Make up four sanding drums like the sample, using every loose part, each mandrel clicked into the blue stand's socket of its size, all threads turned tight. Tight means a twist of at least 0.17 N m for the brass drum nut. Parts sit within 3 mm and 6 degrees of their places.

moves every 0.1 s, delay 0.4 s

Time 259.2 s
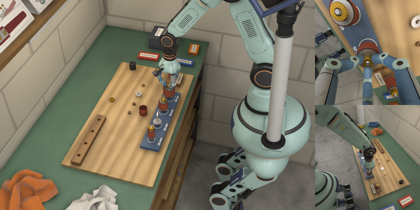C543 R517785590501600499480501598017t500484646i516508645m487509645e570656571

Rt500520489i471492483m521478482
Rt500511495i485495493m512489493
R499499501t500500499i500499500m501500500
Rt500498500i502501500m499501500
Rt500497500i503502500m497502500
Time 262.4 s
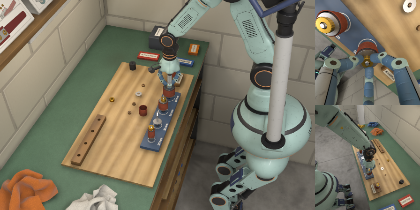C543 R517785590500600500505500600018t500483645i516505645m488512646e570656571

R500499500501531500500m522476481
R500499500501534500500i470492481
R499499500500519500500
Ri470494481m521475481
hold
Ri469495481m520474480
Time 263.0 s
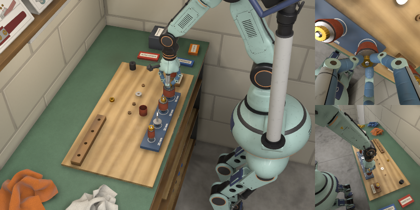C543 R517785590500600500527500596017t500483645i515505645m488512645e570656571

Rt500510495i485495492m513487491
Rt500499500i500499500m501500500
Rt500498500i502501500m498501500
Rt500496500i503503500m496501500
Rt500490500i509508500m489504500
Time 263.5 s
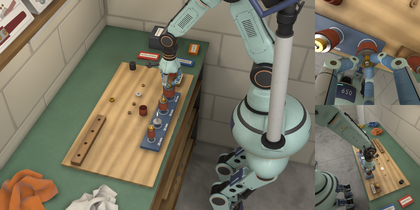C543 R517785590500600500542500591017t500483645i515505645m488512646e570656571

Rt500490501i509508501m487503500
Ri506507501m490501500
hold
Rm499499500
hold
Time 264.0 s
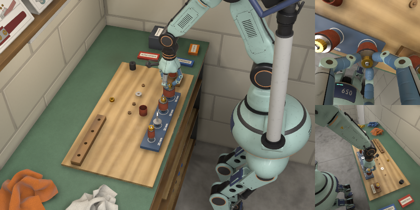C543 R517784590500600500543500590033t500475646i522509646m481516646e570656571

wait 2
R500494501
R498484503500499500500
R490482513500498500500
R479491528500496500500
R470501539500494500500
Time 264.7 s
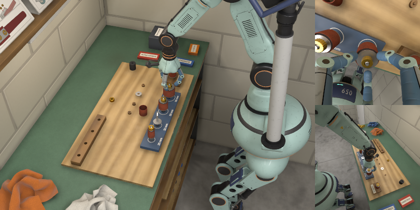C543 R517784590500600500543500590043t500470646i525514646m474516646e570656571

R467506543500493500500
R468509542500493500500
R469510541500492501500
R469510541501491501500
R469511542501492500500
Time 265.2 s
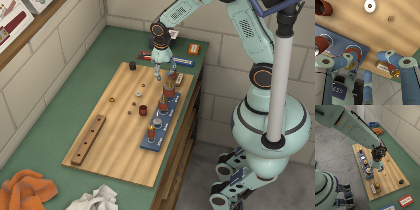C543 R507779604500600500536500593043t500470646i525514646m474516646e567658575

R469511542501492500500
R468511541500492501500
R470510539500493501500
R471510538501494501500
R476508532501495501500
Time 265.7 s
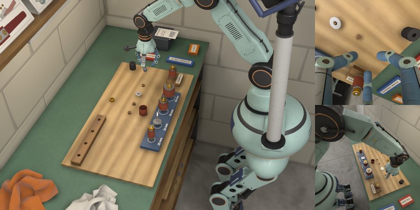C543 R490785627501600499521500598043t500470646i525514646m474516646e553673588

R483506523
R489504514501498501500
hold
hold
hold
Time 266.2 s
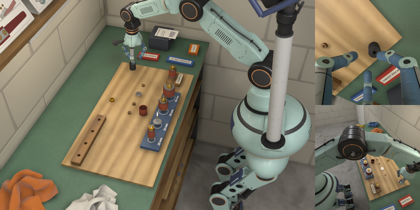C543 R475790646501600499510501600043t500470646i526514646m474516646e542693600

R500509500
R500518500
R500521500
R500518500
R500514499
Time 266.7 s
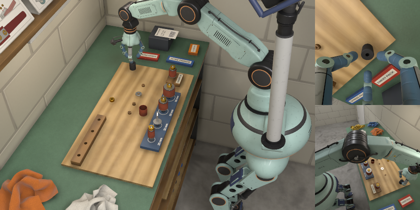C543 R473791649500600500509500600043t500470646i526514646m474516646e540698602

R500509499
R500504500
hold
hold
Rt500505500i496498500m503498500
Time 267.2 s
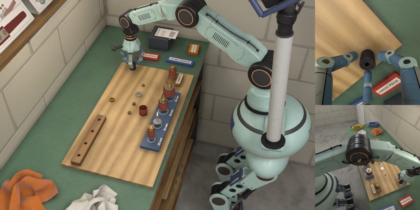C543 R473800648500600500509500600043t500470646i526514646m474516646e539702604

hold
Rt500505500i496498500m503498500
Rt500505500i496498500m503498500
Ri496498500m503498500
Rm503498500
Ri499499500m500499500
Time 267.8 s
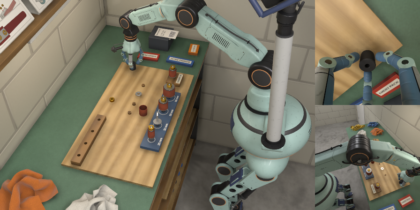C543 R473801649500600500509500600036t500475646i522513646m477514646e539702604

Rt500505498i494496497m505497498
Rt500509497i489494495m509494496
Rm510495496
R501496497t500507497m509495496
R504487490t500506497i492495496m508496496
R507480479m507496497
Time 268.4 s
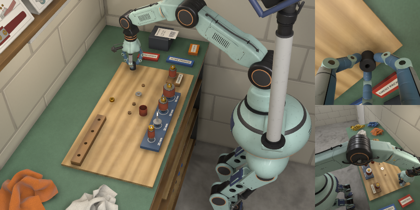C543 R473801649500600500509500600029t500479647i519511647m479512646e539702604

R512480465t500505498i493495497
R515482456t500506497i492495496m508496497
R516483452t500507497i490494495m509495496
R516485452t500509496i489493494m511494495
R516487452t500510495i487492493m513493494
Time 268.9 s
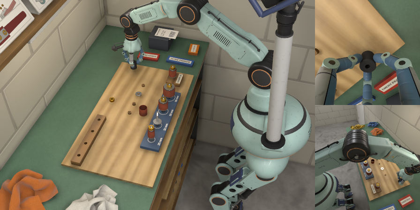C543 R475796644500600500509500600027t500480646i518511646m480512646e540696600

R516487451t500511495
R516487452i486492493m514492493
R516487451t500511495i485491492m515492493
R516487451t500512495
R516487452
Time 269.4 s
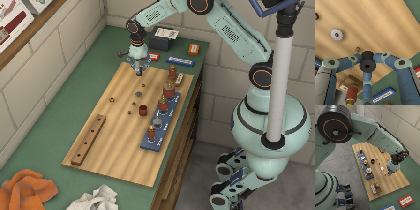C543 R483787618499600501509499600026t500480646i518510646m480512645e548676586

R515487453
R515487453
R516487452
R516487451
R516487451t500510496i486492493
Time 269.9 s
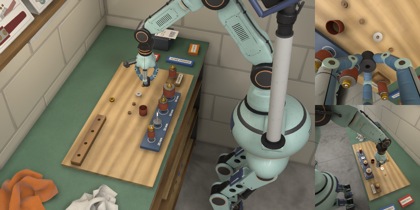C543 R492780592499600501509499600026t500480646i518510646m481512645e558663572

R515488454
R514489456m514493493
R512490463
R508493474m513493494
R505496485
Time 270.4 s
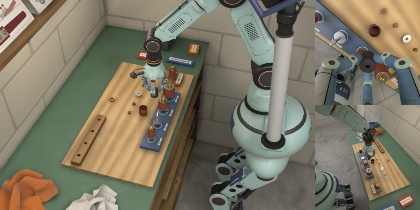C543 R501773565499600501509500600026t500480646i518510646m481512645e568656562

hold
R500499499
hold
Ri487493494
R496503498
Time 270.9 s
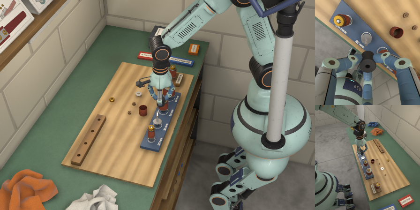C543 R507769548500600500509500600026t500480646i518510646m481511645e574653557

R490509495
R489513494
R492514496
R497513499
R500511500
R501513500
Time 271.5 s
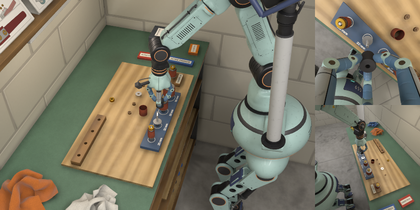C543 R505770546500600500509500600026t500480646i518510646m481512645e572654557

R500517500
R500521500
R500524500
R500522500t500510496m512494495
R500519500t500508497i489494495m510495496
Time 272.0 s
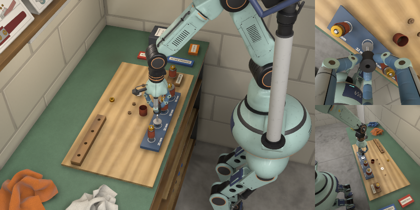C543 R503778545500600500509500600026t500480646i518510646m481512645e566657556

R500512500t500506498i492496497m508496497
hold
R500501500
Rm508497497
Rt500505498i493496497m507497497
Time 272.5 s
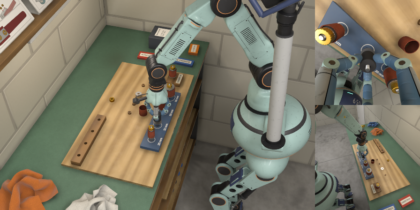C543 R503789545500600500509500600026t500480646i518510646m480512645e559661555

Rt500503499i496498499m504498499
Rt500501500i499500500m500499500
Rt500498500i502501500m498501500
Rt500496500i504502500m497502500
Rt500489500i508505500m492505500
hold
Ri505503500m496502500
hold
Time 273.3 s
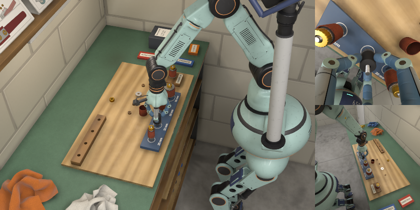C543 R503791545500600500509500600030t500478646i520512646m479513646e558662555

hold
hold
R500494500
R500483500
R496476505
R491476515500499500500
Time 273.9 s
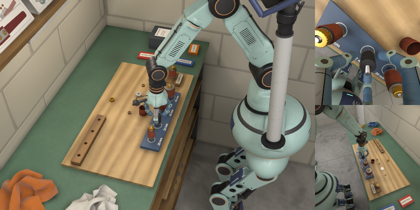C543 R503791545500600500509500600048t500468647i527516646m472516646e558662555

R483484526500498500500
R475498535500496500500
R473511538500496499500
R476518535500496500500
R482520527501497501500
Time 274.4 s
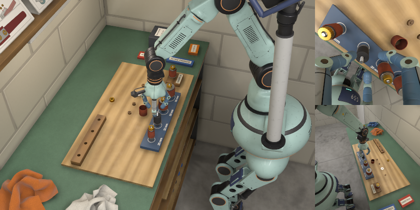C543 R500781550500600500508500600048t500468647i527516646m472516646e563659557

R490519516501498501500
R495514507
hold
hold
hold
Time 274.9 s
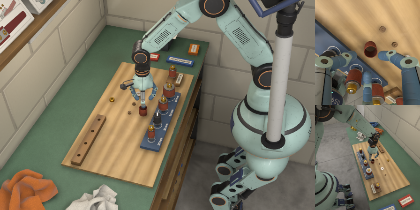C543 R488788567500600500501500600048t500468647i527516646m472516646e553666563

R501509499
R500519499
R500520500
R500517500
R500513500
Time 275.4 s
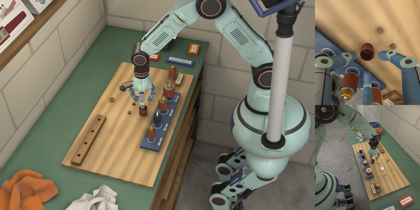C543 R487791568500600500501500600048t500468647i527516646m472516646e550668564

R500510500
R500505500
hold
hold
Rt500505500i496497500m504498500
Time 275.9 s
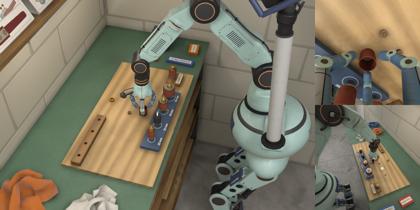C543 R487800568500600500501500600048t500468647i527516646m472516646e546672564

Rm508495500
Rt500505500i496497500m503498500
Rt500505500i496498500m503498500
Rt500502499i498499499
Rt500506498i492496497m508495497
Rt500502499i498499499m502499499
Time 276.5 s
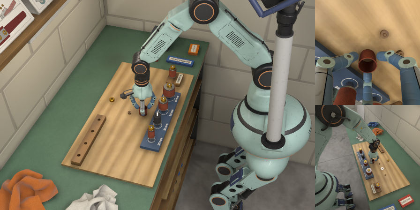C543 R487801568500600500501500600039t500472646i524514646m477514646e545673565

Rt500507498i492495497m508496497
Rt500512496i486492494m514492494
Rt500513495i483490492m516490492
R500498500
R502488498
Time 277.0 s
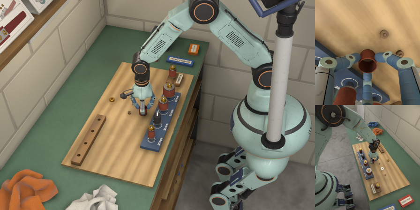C543 R487801568500600500501500600033t500476646i521512646m478512646e545673565

R505477495i485491493m515491493
R512467488
R518460481
R523460476500499499500
R526463473
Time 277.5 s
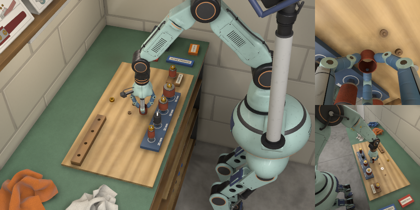C543 R488797567499600500501500600030t500477646i520511645m479512645e546672564

R527467472
R525474474
R519488480
R512501488
R505504494
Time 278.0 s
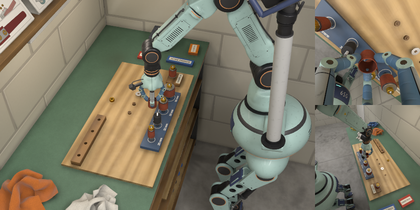C543 R499777556499600500500500600030t500477646i520511645m479512645e563658560

hold
hold
hold
R493507496
R488513493
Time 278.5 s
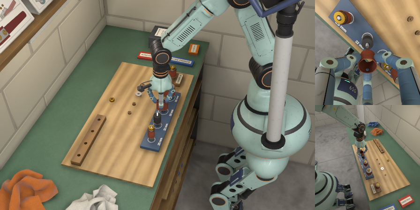C543 R507773548500600500500500600030t500477646i520511645m479512645e572654557

R490515495
R496514498
R499513499
R500513500
R500516500
R500520500
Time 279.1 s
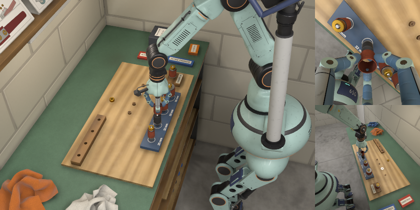C543 R503777546501600500500500600030t500477646i520511645m479512645e567656556

R500520500
R501517500
R501510500i486492493m515492493
R500503500
hold
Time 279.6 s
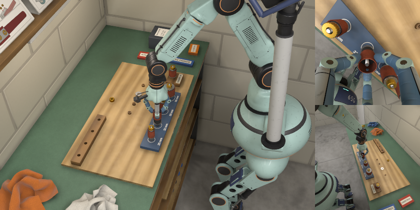C543 R503786546500600500500500600030t500477646i520511645m479512645e561660555

hold
Rt500506498i492496497m508496497
Rt500499500i499500500m501500500
Rt500498500i502501500m498501500
Rt500496500i503502500m497502500
Rt500494500i505503500m495503500
Rt500494500i505503500m495503500
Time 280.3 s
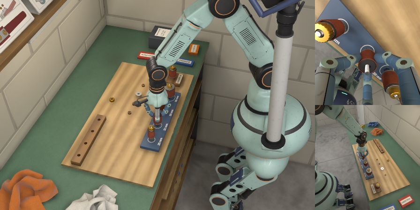C543 R503791546500600500500500600031t500477646i520512646m479512646e558662555

Ri504502501m497502501
hold
Rt500499501
hold
R500494500
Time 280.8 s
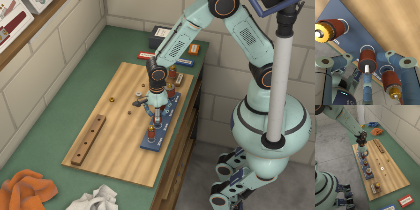C543 R503791546500600500500500600045t500469646i526515646m473516646e558662555

R500484500
R498476504
R496472511
R491477523
R485490536
R481502544
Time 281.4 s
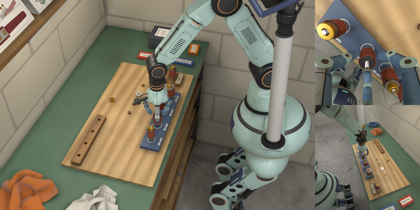C543 R503786546500600500500500600047t500468647i527516647m473516647e560660555

R480508547
R482511545
R482512544
R482514544
R482515545
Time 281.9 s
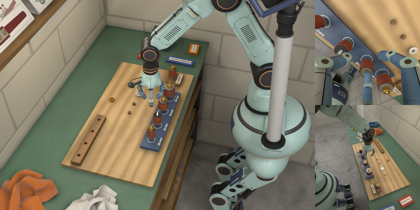C543 R496780563500600499500501600047t500468647i527516647m473516647e562659561

R483517542
R485519538
R489519528
R493517517
R497512507
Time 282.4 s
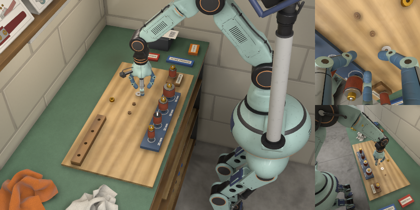C543 R486787588501600499500501600047t500468647i527516647m473516647e552668571

R499505502
hold
hold
R499509500t500502500i499499500m501499500
R499517500t500506498i494497498m506496498
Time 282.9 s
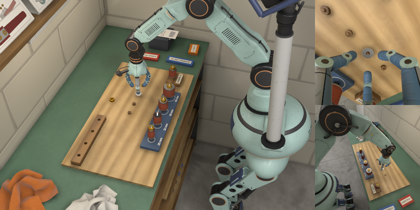C543 R482795599500600500500500600047t500468647i527516647m473516647e545676578

R499519500t500501500i499500500m501499500
R500517500t500505498i493496498m507496498
R501513499t500499501i501500501m499501501
R501509499
R500505500t500498501
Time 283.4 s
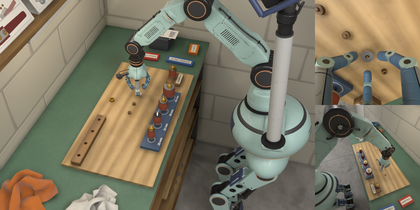C543 R481800599500600500500500600040t500472646i524514646m476514646e543679579

hold
R500501500500501500500
Ri502501500
Ri502502501
Rt500505500i497499501m504497500
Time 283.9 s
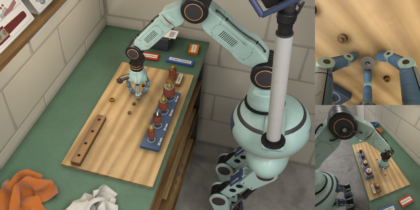C543 R482805598500600500500500600041t500471647i524513646m475515647e540682579

hold
Rt500505500i496498500m504497500
Rt500504500i495497500m504497500
R501501500t500503499i495497498m504498498
Rt500506498i491495497m508495497
R500500500t500509496i489494495m511494495
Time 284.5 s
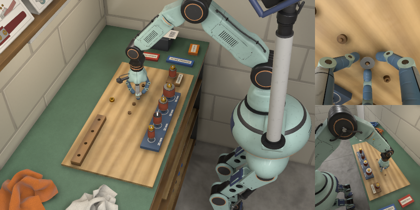C543 R481805599500600500501500600036t500475647i523513647m478513647e540682579

R500497500i491495496
R500492499m509494496
R503485495
R506479488
R511475477
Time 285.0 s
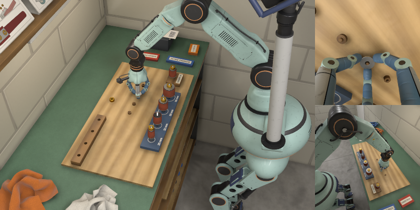C543 R482805599500600500501500600025t500479646i518510646m482510646e540682579

R517473466
R520473460
R521474458
R521475458
R521476457
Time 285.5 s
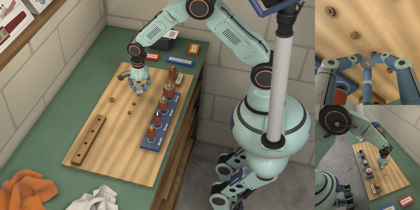C543 R484797593500600500501500600025t500479646i518510646m482511646e546675576

R522477457m509493495
R522478457
R520482459
R519487462
R514497471
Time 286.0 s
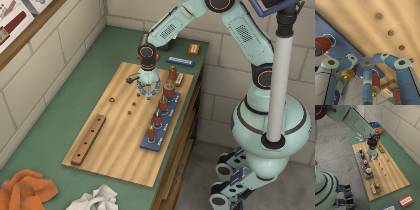C543 R495783570499600501501499600025t500479646i518510646m482511646e559661564

R508505483
R503506492m508493496
hold
hold
hold
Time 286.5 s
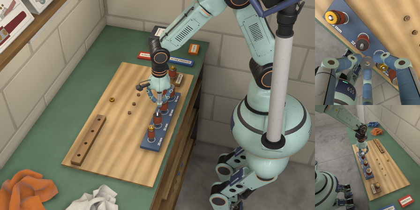C543 R506775550500600500501500600025t500479646i518510646m482510646e570654557

R494505497
R489510494
R490513495
R496513498
R500511500
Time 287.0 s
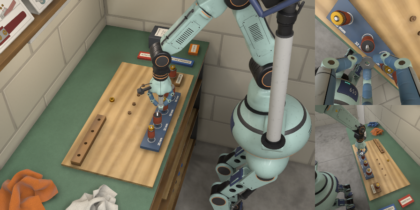C543 R506776548500600500501500600025t500479646i517510645m482510646e570655557

R500510500
R500510500i493494497
R500511500
R500508500
hold
